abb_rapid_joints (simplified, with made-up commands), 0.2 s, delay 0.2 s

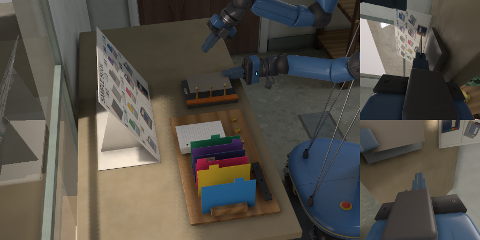R joints -6 7 110 0 -77 -86, 604 -162 109, 64 6 -77, 77 1 64, 0. L joints -51 9 65 -100 -59 18, 547 -64 49, 99 11 1, 1 1 -100, 1. Torso joints 658. Base. Camera 877 1413 1109, -8 -76 -64, -99 14 -5
T_ROB_R: MoveAbsJ [-6.0,7.4,109.9,-0.4,-77.3,-85.6], v10, fine, tool0;
T_ROB_R: g_MoveTo 0.0;
T_ROB_L: MoveAbsJ [-51.2,9.4,64.8,-100.2,-59.0,18.2], v10, fine, tool0;
T_ROB_L: g_MoveTo 1.2;
Set_torso [658.4];
Set_base [0.0,0.0,0.0];

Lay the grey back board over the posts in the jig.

T_ROB_L: MoveAbsJ [-51.2,9.2,65.7,-97.6,-58.3,16.3], v60, fine, tool0;
T_ROB_L: g_MoveTo 0.4;
Set_base [0.0,-0.1,0.0];
